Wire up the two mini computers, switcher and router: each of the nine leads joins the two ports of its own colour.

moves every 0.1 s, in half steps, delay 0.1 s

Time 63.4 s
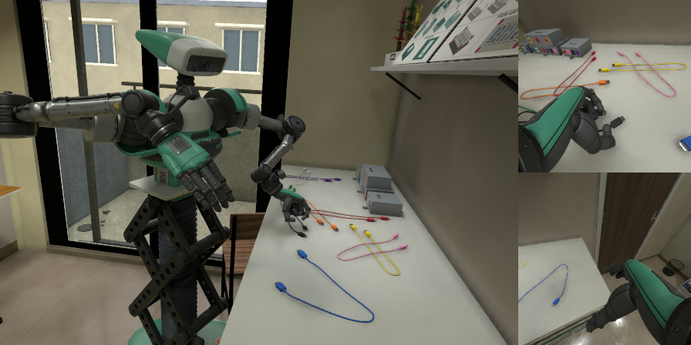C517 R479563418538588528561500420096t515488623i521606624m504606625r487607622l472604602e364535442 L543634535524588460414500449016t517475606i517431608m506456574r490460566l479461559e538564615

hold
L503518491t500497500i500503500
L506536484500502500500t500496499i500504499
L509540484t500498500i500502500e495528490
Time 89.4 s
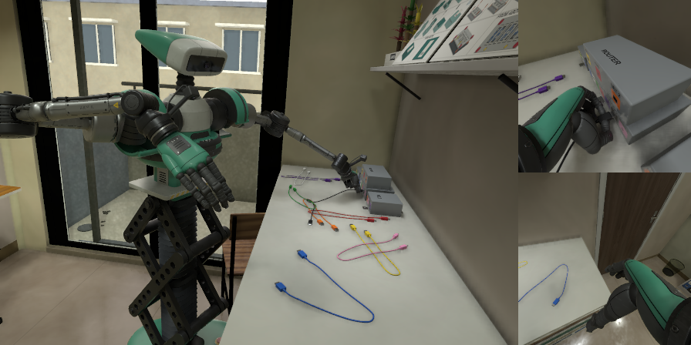C517 R479563418538588528561500420096t515488623i521606624m504606625r487607622l472604602e364535442 L629638642548587487473501404004t517467606i518440608m507456568r490458560l479460554e523561639

Lt501497498i501505498m500500498r499500499l500499499
L501500499503500500500r499499498
L500502497506500500500t501497499m500500498l500499499
L501504499497500500500l500500499
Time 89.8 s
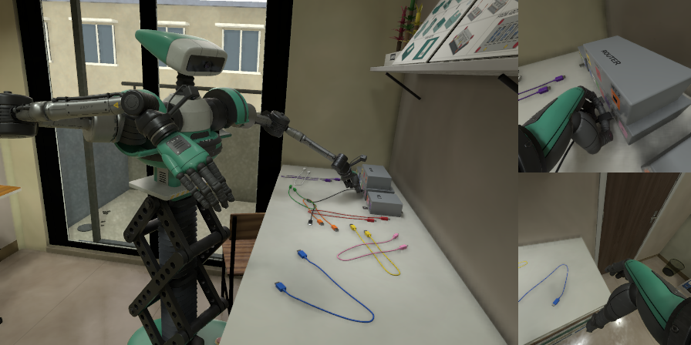C517 R479563418538588528561500420096t515488623i521606624m504606625r487607622l472604602e364535442 L629638642548587489473502404004t517467606i518440608m507456566r490458558l478459553e524561639

L501504501487500502500
L503502500487500502500
L503502497t501498499m500500501
L503502497508502500500e505498494
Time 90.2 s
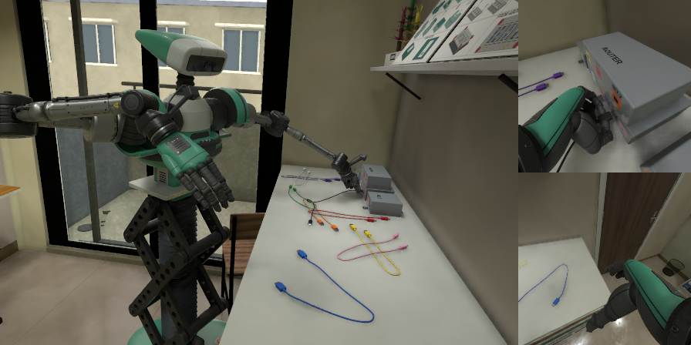C517 R479563418538588528561500420096t515488623i521606624m504606625r487607622l472604602e364535442 L629638642548586484474496404004t517467606i518440608m507456565r490457558l478459552e523561639

L503500500518502498500i501504498r500501500l501500501
L504498498510500498500t500498499
L504498498496500502500r500500501
L504498498
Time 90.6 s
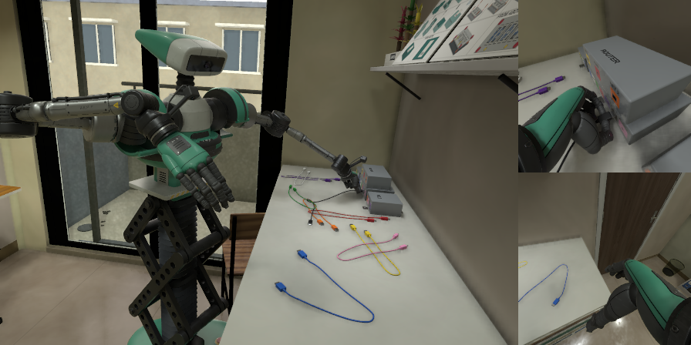C517 R479563418538588528561500420096t515488623i521606624m504606625r487607622l472604602e364535442 L629639642548587489473503404004t517467606i519440608m507456566r490458558l478459553e524561639

L504500498497500500500t501497499
L503500497r500500499l500500499
Lm500500499
hold
